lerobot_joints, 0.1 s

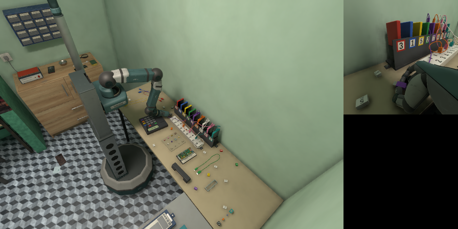R joints 13 91 109 -74 57, 497 -62 -3, 55 39 -73, 58 -82 0, 5, tips 18 34 106, 19 62 108, 6 45 63. Torso joints 806. Base. Camera -174 -1052 1249, 41 55 -73, 82 -58 1
{"j1.pos": 12.8, "j2.pos": 91.0, "j3.pos": 108.8, "j4.pos": -73.8, "j5.pos": 56.9, "grip.pos": 5, "thumb_x.pos": 18.4, "thumb_y.pos": 33.8, "thumb_z.pos": 106.2, "index_x.pos": 18.8, "index_y.pos": 62.4, "index_z.pos": 107.9, "middle_x.pos": 6.4, "middle_y.pos": 45.1, "middle_z.pos": 63.0, "t1.pos": 806.2, "forward.pos": 0.0, "left.pos": 0.0, "turn_left.pos": 0.0}

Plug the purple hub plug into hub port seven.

{"j1.pos": 12.7, "j2.pos": 91.1, "j3.pos": 108.6, "j4.pos": -73.7, "j5.pos": 57.1, "grip.pos": 6, "thumb_x.pos": 18.6, "thumb_y.pos": 33.3, "thumb_z.pos": 105.9, "index_x.pos": 18.8, "index_y.pos": 63.2, "index_z.pos": 107.8, "middle_x.pos": 6.4, "middle_y.pos": 45.1, "middle_z.pos": 63.1, "t1.pos": 806.1, "forward.pos": 0.0, "left.pos": 0.0, "turn_left.pos": 0.0}
